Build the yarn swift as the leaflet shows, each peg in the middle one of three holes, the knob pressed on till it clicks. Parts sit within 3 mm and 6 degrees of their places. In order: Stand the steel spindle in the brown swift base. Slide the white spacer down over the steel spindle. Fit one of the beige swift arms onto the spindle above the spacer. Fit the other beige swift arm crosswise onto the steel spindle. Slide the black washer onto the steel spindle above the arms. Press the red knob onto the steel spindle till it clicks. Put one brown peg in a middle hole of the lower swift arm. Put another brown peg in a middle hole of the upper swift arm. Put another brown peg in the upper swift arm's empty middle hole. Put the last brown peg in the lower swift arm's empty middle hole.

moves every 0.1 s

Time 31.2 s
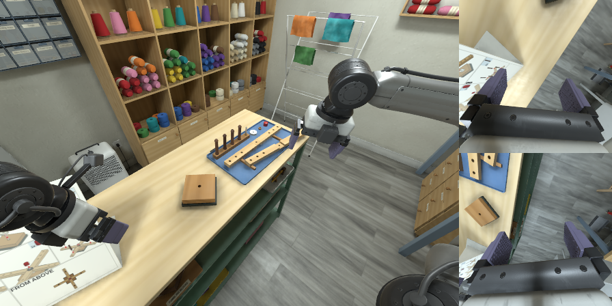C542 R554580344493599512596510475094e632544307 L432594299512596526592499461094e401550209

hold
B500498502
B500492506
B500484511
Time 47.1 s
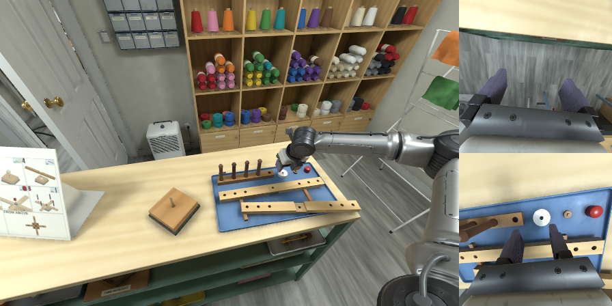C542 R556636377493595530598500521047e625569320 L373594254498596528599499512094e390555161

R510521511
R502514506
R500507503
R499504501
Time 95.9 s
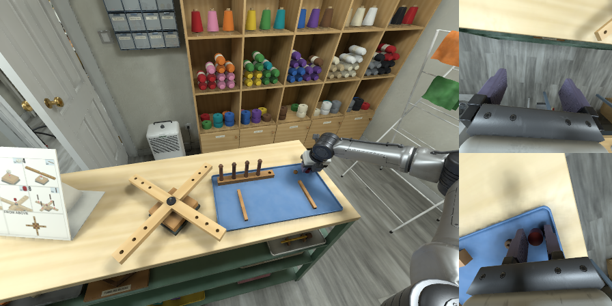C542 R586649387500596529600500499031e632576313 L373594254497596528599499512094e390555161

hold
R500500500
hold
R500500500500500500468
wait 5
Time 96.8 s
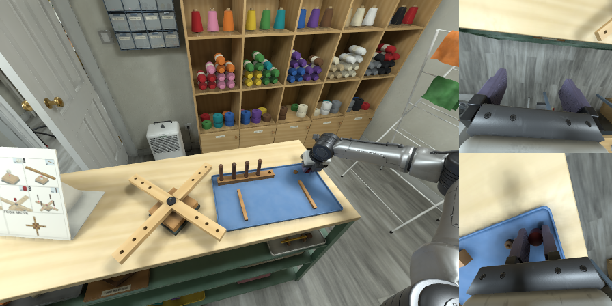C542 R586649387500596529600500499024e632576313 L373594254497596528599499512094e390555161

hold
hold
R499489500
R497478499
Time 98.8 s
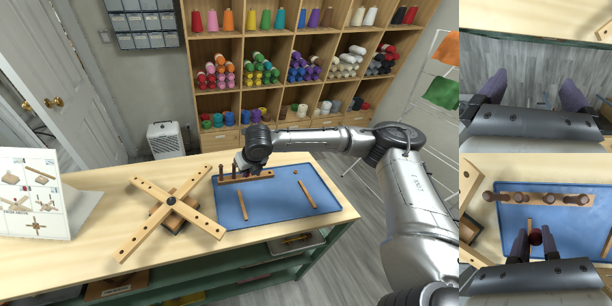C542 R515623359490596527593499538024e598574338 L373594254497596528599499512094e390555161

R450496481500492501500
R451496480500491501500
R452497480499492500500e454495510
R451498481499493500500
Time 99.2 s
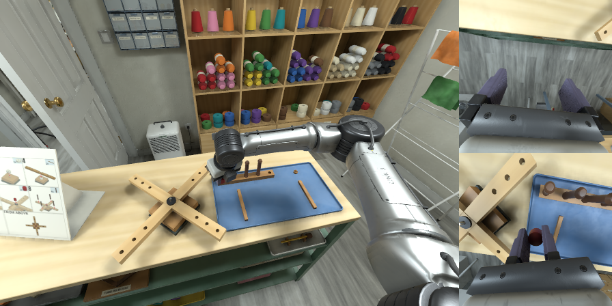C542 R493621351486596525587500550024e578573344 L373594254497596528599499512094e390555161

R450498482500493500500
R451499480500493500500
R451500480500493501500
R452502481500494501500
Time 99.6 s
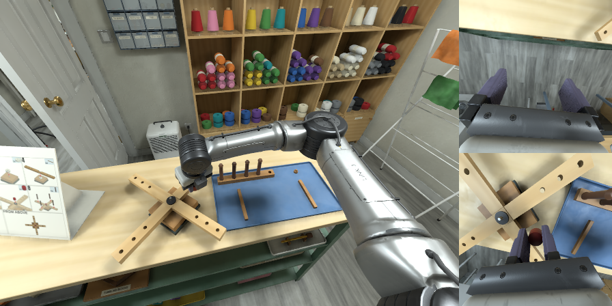C542 R468620341483596523580500559024e556572345 L373593254497596528599499512094e390555161

R457504483501495500500
R464506486501496500500e463500494
R478509491e479501496
R492512497500499501500
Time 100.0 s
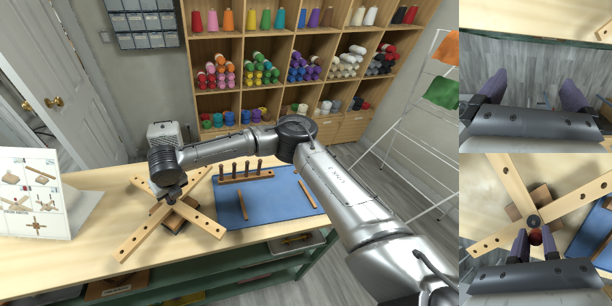C542 R452623335482596523577499564024e540573343 L373594254497596528599499512094e390555161

R499510500
R500506500
R500503500
R500502500
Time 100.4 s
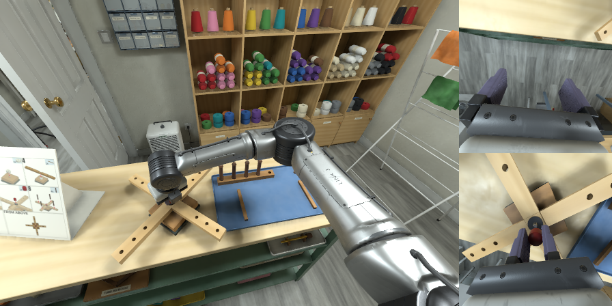C542 R452626335481596522577500564024e540575343 L373594254497596528599499512094e390555161

hold
hold
hold
R499500501
R498500503
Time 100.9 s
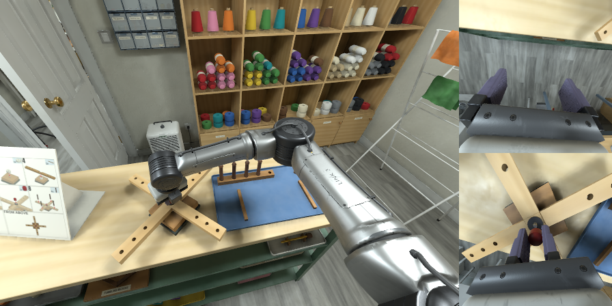C542 R452627335481596522577500564024e540575343 L373594254497596528599499512094e390555161

R497500504
R496500504
R496501504
R497501504
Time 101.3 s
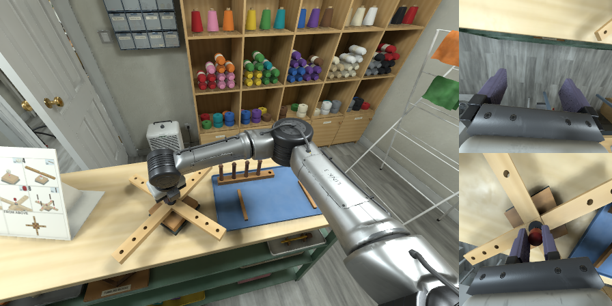C542 R450627337481596522577500564024e539575342 L373594254497596528599499512094e390555161

R498500503
R499500501
R499502500
R500504500
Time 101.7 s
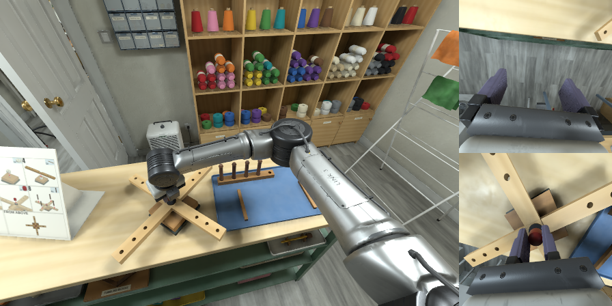C542 R450627338481596522577500564024e538576342 L373594254497596528599499512094e390555161

R500504500
R500504500
R500505500
R500505500
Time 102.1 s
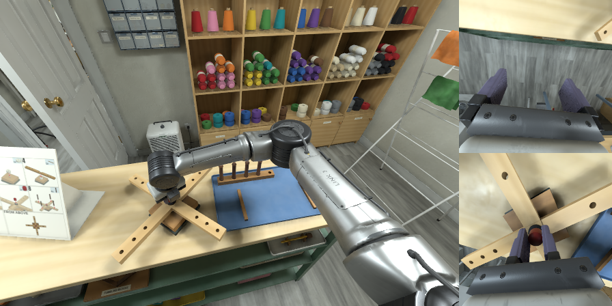C542 R450629338481596522577500564024e538577342 L373594254497596528599499512094e390555161

R500504500
R500504500
R500504499
R501505499
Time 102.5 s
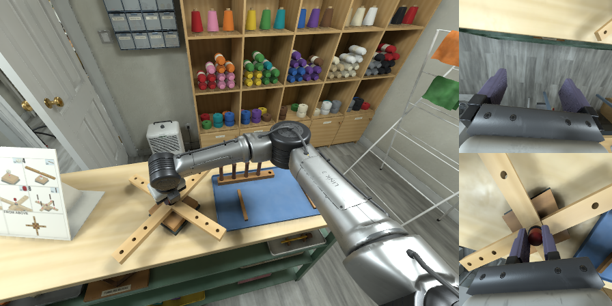C542 R450630338481596523577500564024e538577342 L373594254497596528599499512094e390555161

R501507499
R502509499
R502510499
R502512499
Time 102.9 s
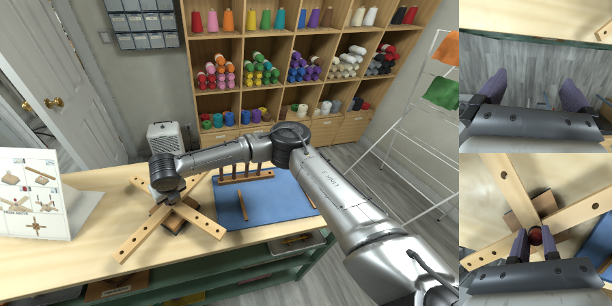C542 R450631338480595523577500564024e539578342 L373594254497596528599499512094e390555161

hold
R501500499500500500500
R501500499
hold
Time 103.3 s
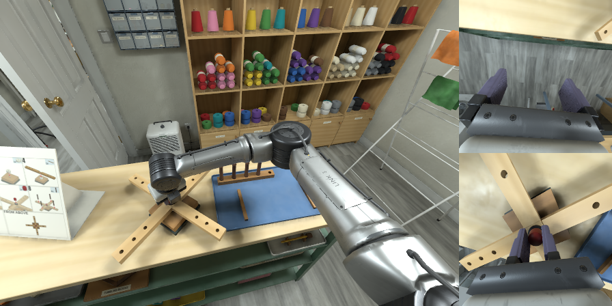C542 R450631338480595523577500564024e539578342 L373594254498596528599499512094e390555161

hold
hold
hold
R500500500500500500514
hold
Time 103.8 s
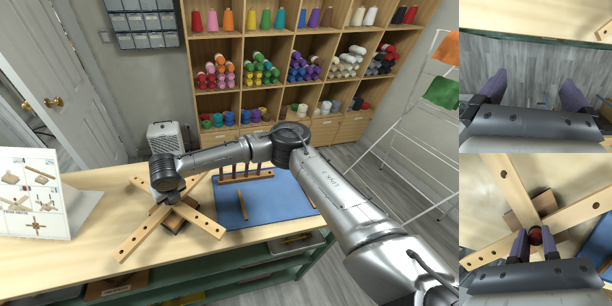C542 R450631338480595523577500564024e539578342 L373594254497596528599499512094e390555161

hold
hold
hold
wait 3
R501490500500500500496
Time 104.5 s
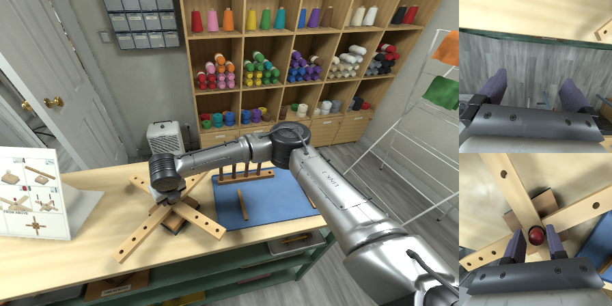C542 R450631338480595523577500564038e539578342 L373594254497596528599499512094e390555161

R503480501500501500500
R513481505500503500500
R526488510501506500500
R539496516502509501500
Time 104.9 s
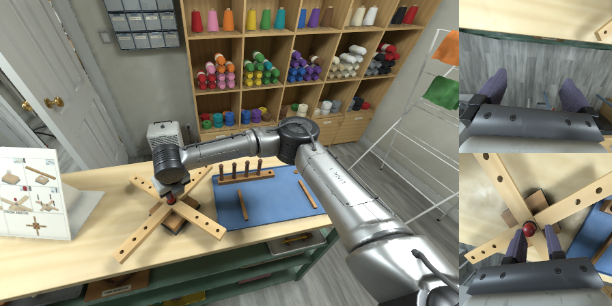C542 R456623340481595524580500561034e545575344 L373594254497596528599499512094e390555161

R547501519502512501500
R550504520502514501500
R548506521502515501500e544500502
R548509522502515500500e543499499
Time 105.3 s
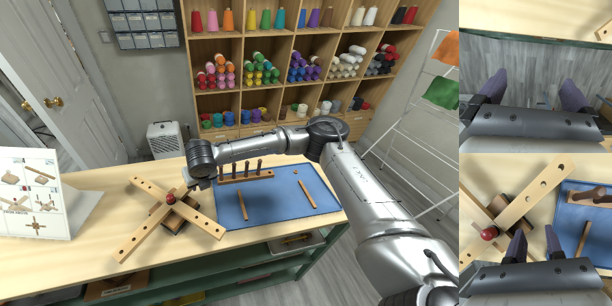C542 R477625348485594531590500543034e564575345 L373594254498596528599499512094e390555161

R546510522502514500500
R538512522501511501500
R527512520501507501500
R514511515501504500500
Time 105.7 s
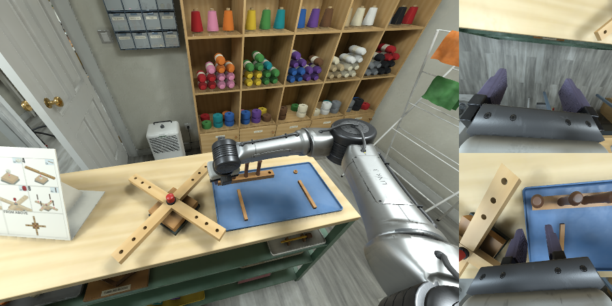C542 R493630358489593535596501528034e579577343 L373594254498596528599499512094e390555161

R503509510
R498506506
hold
R500501501
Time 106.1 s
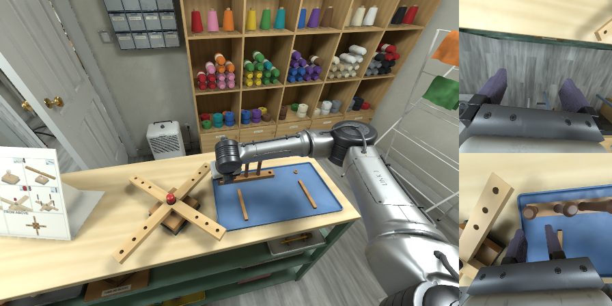C542 R494632361490593536596500526034e580578343 L373594254497596528599499512094e390555161

hold
hold
hold
R498507507
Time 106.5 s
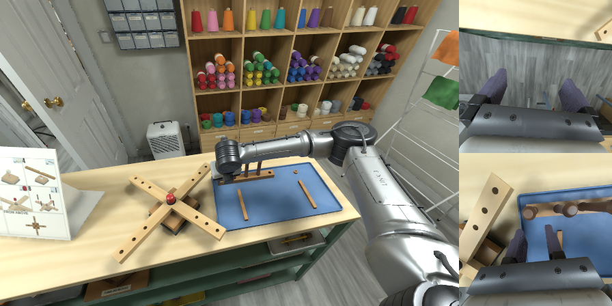C542 R494633361490593536596500526034e580578343 L373594254497596528599499512094e390555161

R496514515
R496516516
R497514513
R498509508
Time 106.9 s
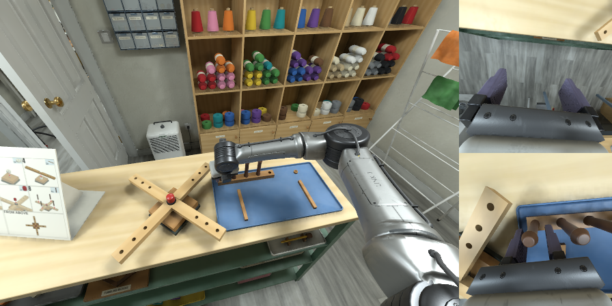C542 R493639368490593536596500526034e577580344 L373594254497596528599499512094e390555161

R499504504
hold
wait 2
R500500500500500500466
hold
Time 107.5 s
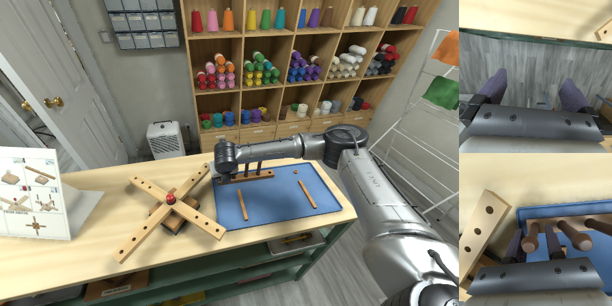C542 R492640368490593536596500526034e577581344 L373594254497596528599499512094e390555161

hold
hold
hold
hold
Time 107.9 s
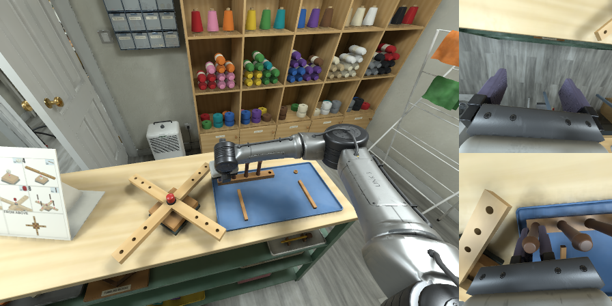C542 R492640368490593536596500526014e577581344 L373594254497596528599499512094e390555161

hold
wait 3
R500488500
R499475499
R494470493500497500500
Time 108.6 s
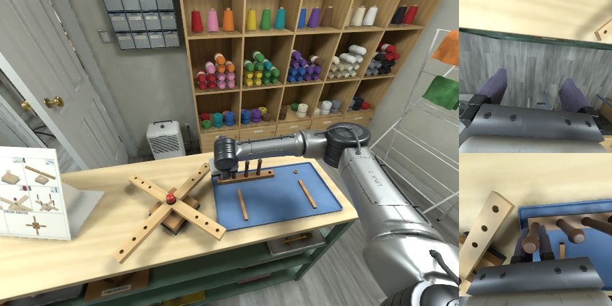C542 R492635368490593536596500526014e577579344 L373594254497596528599499512094e390555161

R486471486500495500500
R477472476500492500500e484487503
R469472468500489500500e477486503 Le500499501
R465474464500487500500e472489503
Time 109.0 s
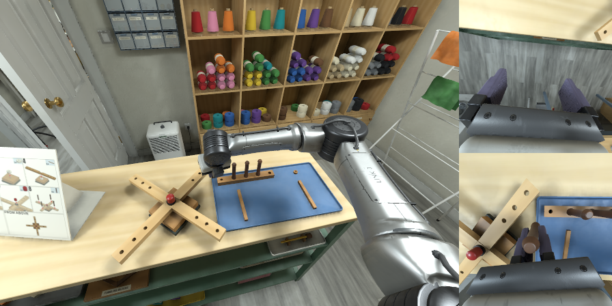C542 R483622358486593534592500538014e571574345 L373595254497596528599499512094e390555161

R465478462500486500500e469491502 Le500501500
R464483461500485500500e466490500
R464487461500485500500
R462488460500485500500
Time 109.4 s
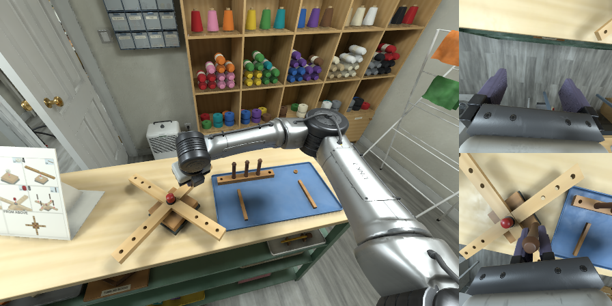C542 R467613341479593531582500558014e556570345 L373594254497596528599499512094e390555161

R461492459499485500500
R462497459499485500500
R462501459500485500500
R462505459500486500500e458500489
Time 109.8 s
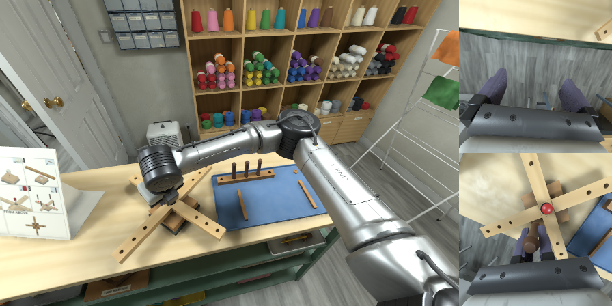C542 R450612323473593525566500575014e538569342 L373594254497596528599499512094e390555161

R463508459500487501500e459501487
R466511463500489501500e462506486
R471514468500491500500e468508487
R482515480500495500500e478508490
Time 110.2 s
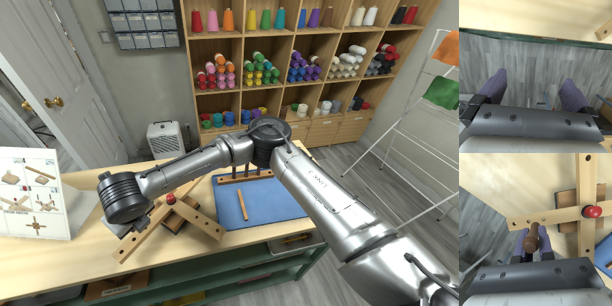C542 R435617307469593520553500585014e521571336 L373594254497596528599499512094e390555161

R492515491500498501500e491508496
R499512498e498507499
R500507500
R500504500
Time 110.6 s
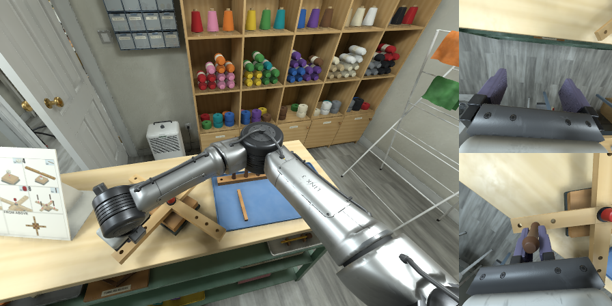C542 R433622304468593519551500586014e519574335 L373595254497596528599499512094e390555161

R500501500
hold
hold
hold
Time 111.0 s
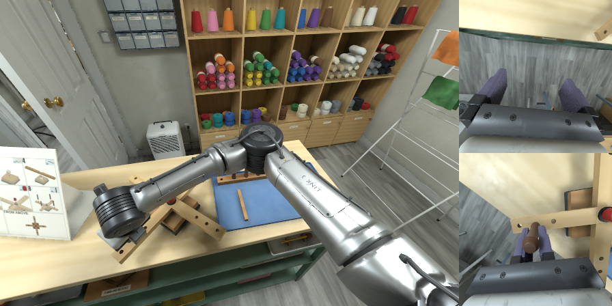C542 R433622304468593519551500586014e519574335 L373594254497596528599499512094e390555161

R500504500
R499507500
R499509499
R500509499
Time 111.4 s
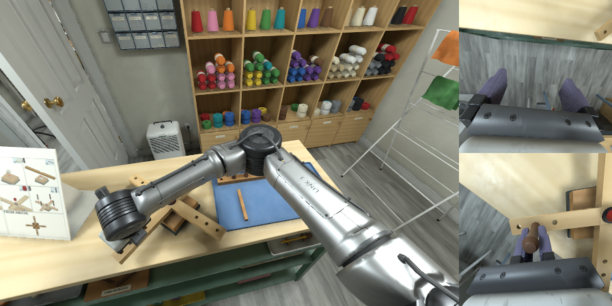C542 R432625304468593519551500586014e518575335 L373594254497596528599499512094e390555161

R500509500
R500508500
R500505500
R500503500
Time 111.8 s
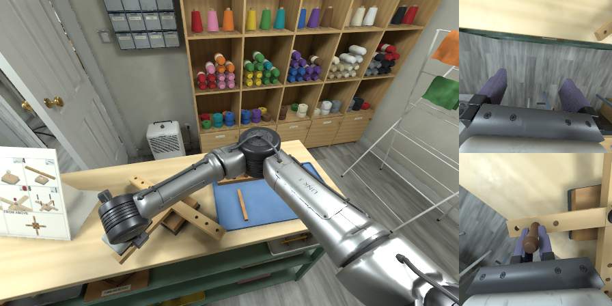C542 R432628304468593519551500586014e518577335 L373594254497596528599499512094e390555161

hold
hold
hold
R500500500500500500514
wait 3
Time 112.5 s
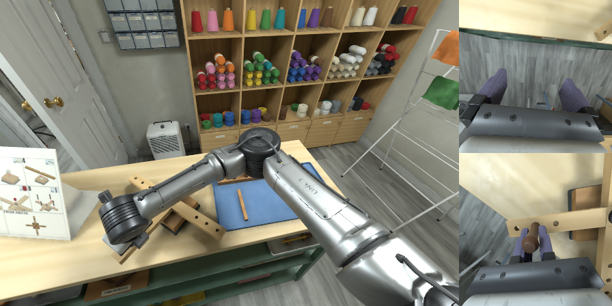C542 R432629304468593519551500586020e518578335 L373594254497596528599499512094e390555161

hold
hold
hold
hold
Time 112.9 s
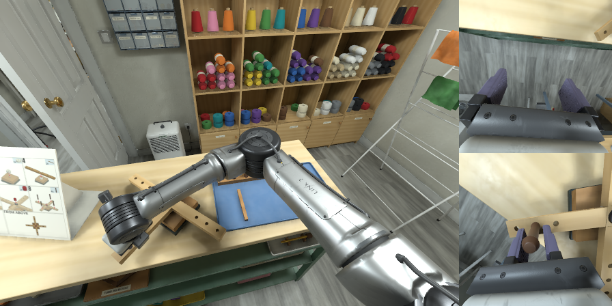C542 R432629304468593519551500586028e518578335 L373594254497596528599499512094e390555161

hold
hold
R507492496500500500506
R515484493
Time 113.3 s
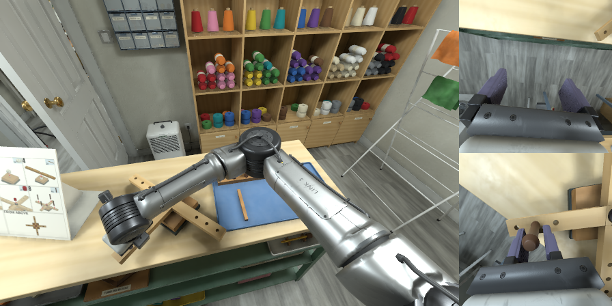C542 R434627303468593519551500586028e519577335 L373594254497596528599499512094e390555161

R520484498500501500500
R523489505500503499500
R530494516499506499500
R537498525499509500500
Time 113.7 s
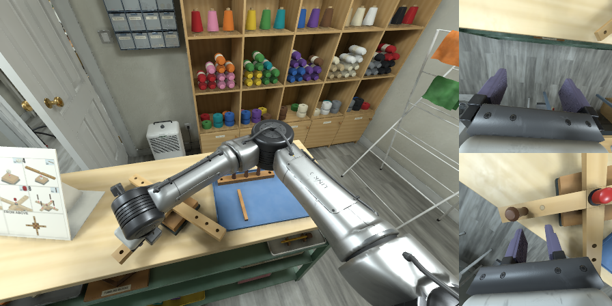C542 R444622305469593520555500583034e528574339 L373594254497596528599499512094e390555161

R541500531500511500500
R542501532500512499500e544497511
R541503533500514499500e544498509
R540503533500514500500e543501506
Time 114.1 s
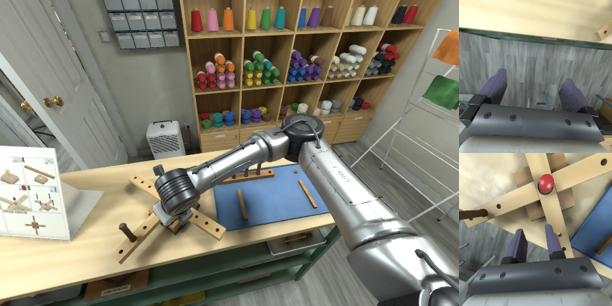C542 R462622319474593525570500572034e548573344 L373594254498596528599499512094e390554161

R540504533500515500500e544502504
R540505534500515500500e542502501
R540504534500515499500
R540504535500514499500
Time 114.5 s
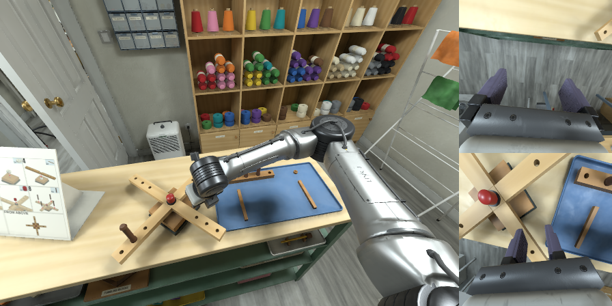C542 R480624334480593531584500554034e567575345 L373594254498596528599499512094e390555161

R539506535500514500500
R538506535500514500500
R538507535500512499500
R536508535500511499500
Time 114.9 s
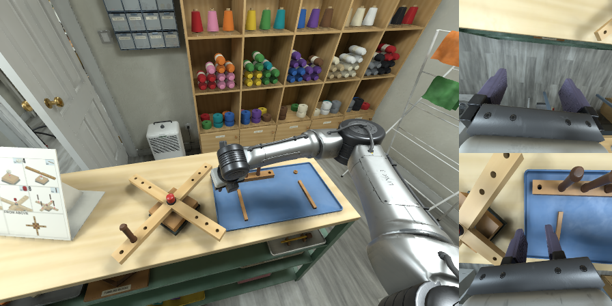C542 R498627350487593534593500536034e584576342 L373594254497596528599499512094e390555161

R530508532501509500500
R522509527501506500500
R511509519500504500500
R502508511
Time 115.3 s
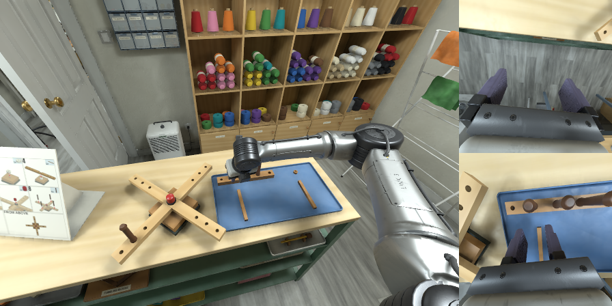C542 R508631362491593535597500526034e593578340 L373594254498596528599499512094e390555161

R498505505
R498503502
hold
hold
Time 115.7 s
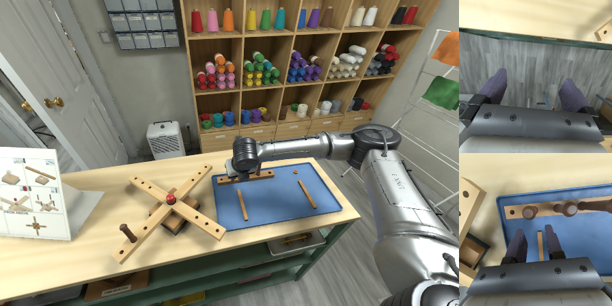C542 R507633363491593535597500526034e592578340 L373594254497596528599499512094e390555161

hold
R498507507
R497515515e494502502
R496517516e491500503
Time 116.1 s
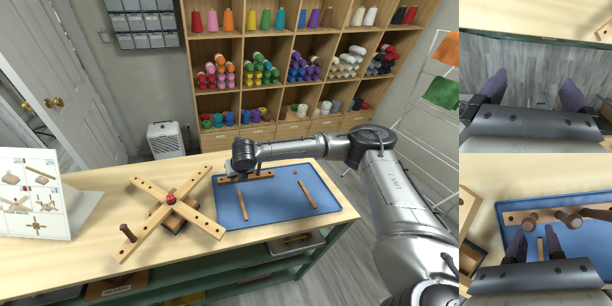C542 R506637367491593535597500526034e591579340 L373594254497596528599499512094e390555161

R496513514e493503502
R498508509e497503501
R499505504
hold
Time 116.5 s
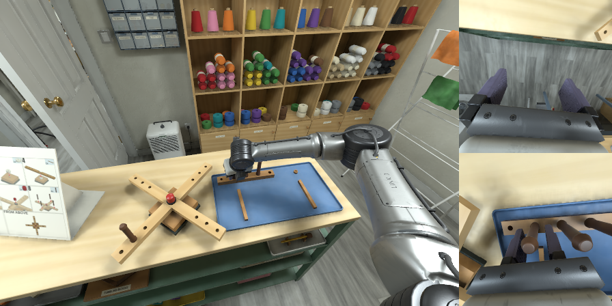C542 R505640371491593535597500526034e588579341 L373594254497596528599499512094e390555161

hold
hold
R500500500500500500466
hold
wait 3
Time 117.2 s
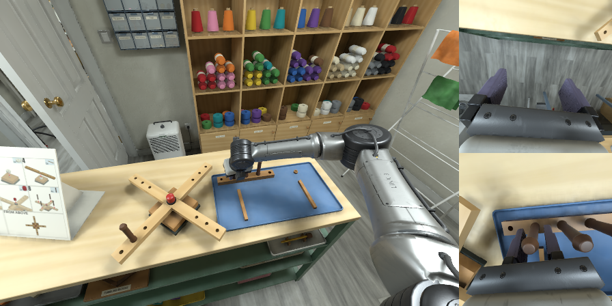C542 R505640371491593535597500526026e588579341 L373594254497596528599499512094e390555161

hold
hold
hold
hold
hold
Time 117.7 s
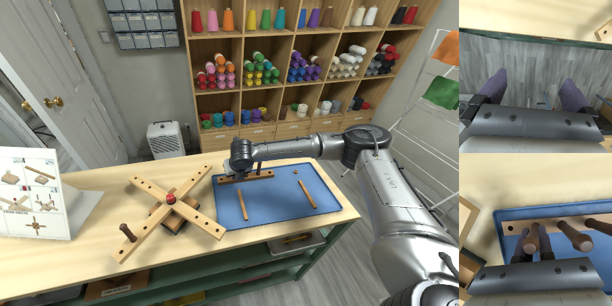C542 R505640371491593535597500526014e588579341 L373594254497596528599499512094e390555161

R500488500
R498476499
R490474498500498500500
R479476497500497500500
